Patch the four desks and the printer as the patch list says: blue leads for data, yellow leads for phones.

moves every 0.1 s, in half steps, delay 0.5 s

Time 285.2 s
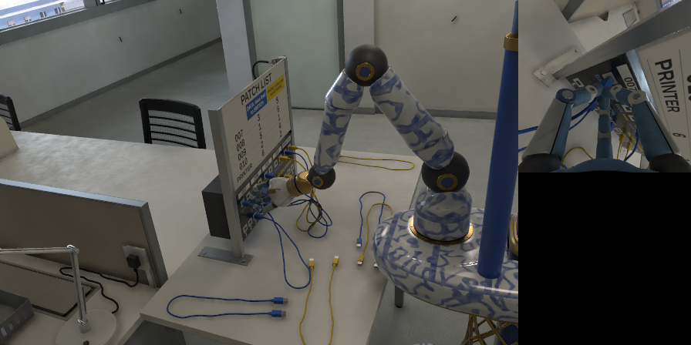C528 R475692554420547537515455588000t500489646i502501642m490505646e554587522

R488502507
R486500506
R486502506
R486502506
hold
Ri501500501
hold
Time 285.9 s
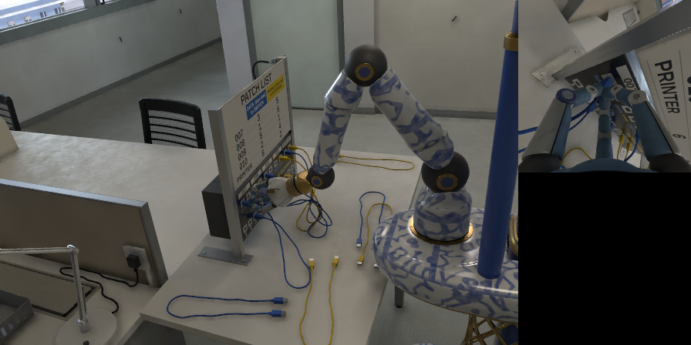C528 R475692554420547537514455588000t500489646i502501642m490505646e554587522

Rm507497497
R488502505t500503499i503501502m505497498
R493502502t500497499i509505503m499501499
R496502501t500489500i517509504m491505500
R500502500t500486501i519511505m488507501
R502500499t500488501i521512506m488507502
R502500499t500494500i517510505m494504501
R507500496i506503501
R515494492497500495500i500500499
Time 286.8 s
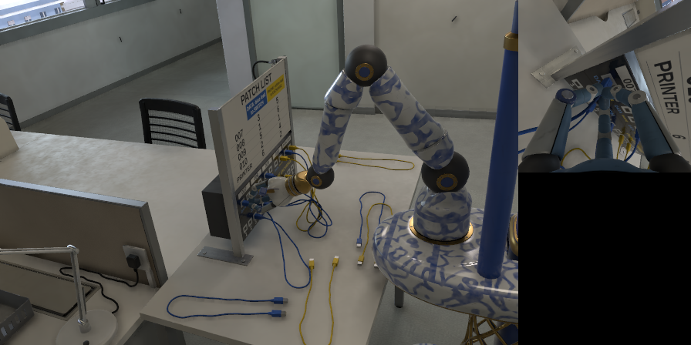C528 R474692554420547537515455588002t500488646i503502642m490506645e553587522

R524488489495500488500i498499500
R535480481493500483500t500501500i498499500
R545478474491502481500
R553476468491504483500
R546484459491516487500
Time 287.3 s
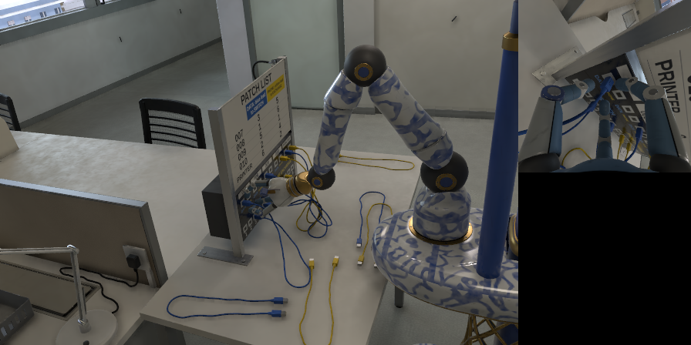C528 R475692554420547537515455588036t500475646i524514647m478513647e554587522

R523500451493534489500
R502514444493548494500
R496518443497558497500e453520434
R506526445501560498500
R520542439502562501500
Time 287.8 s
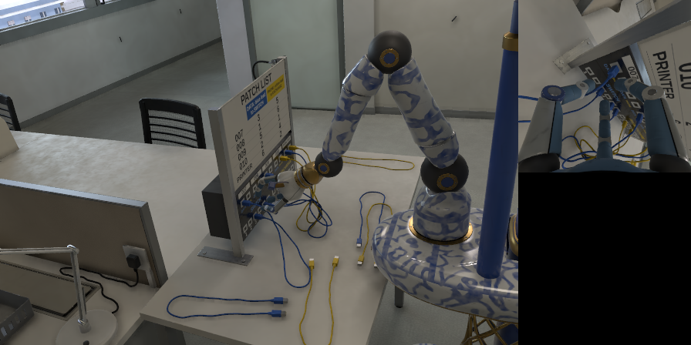C528 R486688548428560535510459591034t500475646i522512647m478513647e569579517

R535560439502562501500
R543574440504560501500
R549576442504560499500
R552568445502560499500
R549566456500552500500
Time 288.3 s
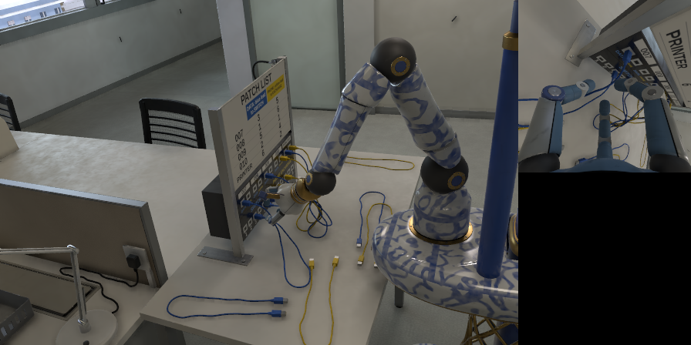C528 R490691535451564559546462580034t500475646i522512647m478513647e563581502

R539572480500538500500
R527570500500522500500
R514556508
R505536510
R503516505
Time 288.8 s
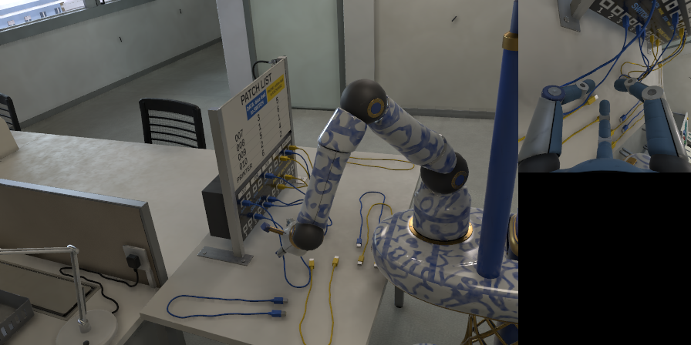C528 R503708520489561578582460542034t500475646i522512647m478513647e544598487

R501502502
hold
hold
R515492519498502499500i498499499m501499499
R530486540498504499500t500505498i493496497m507496497
